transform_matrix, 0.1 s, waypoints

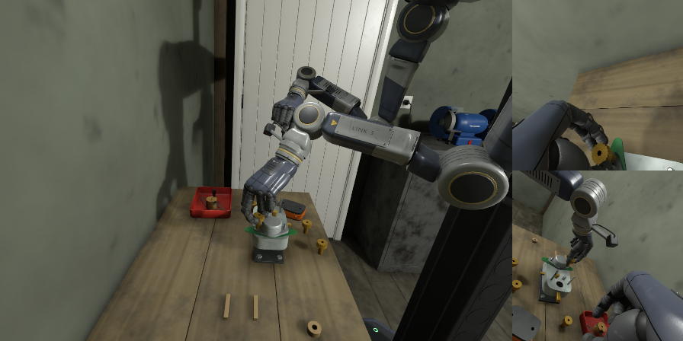R 396 -257 227, 16 27 -95, 48 82 31, 10, tips 15 29 125, 15 65 125, 6 43 74, -10 40 66, -21 39 59. L 488 35 114, -1 0 -100, -81 -58 1, 18, tips 16 -31 124, 24 -63 126, 6 -64 124, -10 -40 59, -21 -40 54. Base. Camera 534 518 430, -6 -92 -39, -100 4 6
right matrix: -0.865 0.477 0.155 0.396 0.502 0.823 0.267 -0.257 -0.001 0.308 -0.951 0.227; gripper: 0.010; thumb: 0.015 0.029 0.125; index: 0.015 0.065 0.125; middle: 0.006 0.043 0.074; ring: -0.010 0.040 0.066; little: -0.021 0.039 0.059
left matrix: 0.582 -0.813 -0.007 0.488 -0.813 -0.582 -0.002 0.035 -0.002 0.007 -1.000 0.114; gripper: 0.018; thumb: 0.016 -0.031 0.124; index: 0.024 -0.063 0.126; middle: 0.006 -0.064 0.124; ring: -0.010 -0.040 0.059; little: -0.021 -0.040 0.054
base: 0.000 0.000 0.000

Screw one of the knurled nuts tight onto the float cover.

right matrix: -0.865 0.478 0.156 0.396 0.502 0.823 0.266 -0.257 -0.001 0.308 -0.951 0.227; gripper: 0.011; thumb: 0.015 0.028 0.125; index: 0.014 0.066 0.126; middle: 0.006 0.044 0.074; little: -0.021 0.038 0.059
left matrix: 0.158 -0.987 0.000 0.488 -0.987 -0.158 -0.001 0.035 0.001 0.000 -1.000 0.114; gripper: 0.004; thumb: 0.016 -0.046 0.119; index: 0.023 -0.055 0.123; middle: 0.006 -0.058 0.122; ring: -0.010 -0.041 0.057; little: -0.021 -0.040 0.053
base: 0.000 0.000 -0.001
